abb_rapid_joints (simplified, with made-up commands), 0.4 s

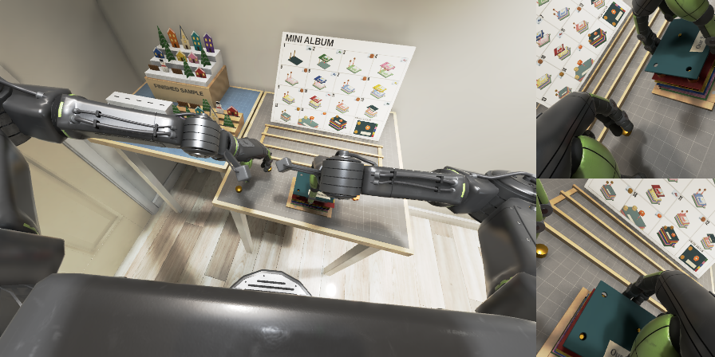R joints 65 37 -83 132 33 -101 97, 393 -97 73, 0 4 -100, 99 -17 -1, 80, tips 15 -1 125, 23 95 126, 7 94 125, -10 43 56, -22 42 51. L joints 98 44 -113 125 54 -45 53, 411 70 87, 0 0 -100, -72 69 0, 50, tips 15 -16 124, 24 -79 125, 6 -82 125, -10 -40 66, -22 -39 60. Torso joints 392. Base. Head 5 57. Camera 92 6 548, 55 5 -84, 9 -100 0
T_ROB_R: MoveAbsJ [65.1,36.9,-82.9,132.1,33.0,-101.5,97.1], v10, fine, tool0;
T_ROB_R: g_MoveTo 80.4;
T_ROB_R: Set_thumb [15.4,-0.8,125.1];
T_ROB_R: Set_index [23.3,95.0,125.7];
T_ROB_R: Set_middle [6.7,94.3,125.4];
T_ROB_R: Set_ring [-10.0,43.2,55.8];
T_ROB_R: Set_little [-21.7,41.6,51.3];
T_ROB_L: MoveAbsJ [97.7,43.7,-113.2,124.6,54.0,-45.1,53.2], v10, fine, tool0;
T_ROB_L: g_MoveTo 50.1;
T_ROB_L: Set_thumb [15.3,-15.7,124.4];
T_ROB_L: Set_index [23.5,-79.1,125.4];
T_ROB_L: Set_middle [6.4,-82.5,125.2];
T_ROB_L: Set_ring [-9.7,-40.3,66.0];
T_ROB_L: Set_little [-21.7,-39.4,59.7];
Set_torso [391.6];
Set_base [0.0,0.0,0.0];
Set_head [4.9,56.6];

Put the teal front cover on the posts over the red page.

T_ROB_R: MoveAbsJ [65.0,36.9,-82.9,132.2,32.9,-101.5,97.2], v10, fine, tool0;
T_ROB_R: g_MoveTo 65.6;
T_ROB_R: Set_thumb [14.8,9.1,126.1];
T_ROB_R: Set_index [22.8,90.0,126.0];
T_ROB_R: Set_middle [6.6,89.0,125.3];
T_ROB_R: Set_ring [-10.3,42.6,55.9];
T_ROB_R: Set_little [-21.2,41.1,51.8];
T_ROB_L: MoveAbsJ [99.4,36.7,-118.6,108.1,78.6,-30.0,18.1], v200, fine, tool0;
T_ROB_L: g_MoveTo 34.2;
T_ROB_L: Set_thumb [15.3,-21.0,124.4];
T_ROB_L: Set_index [23.5,-70.1,125.5];
T_ROB_L: Set_middle [6.4,-72.6,124.7];
T_ROB_L: Set_ring [-9.7,-40.4,65.9];
T_ROB_L: Set_little [-21.4,-39.4,59.2];
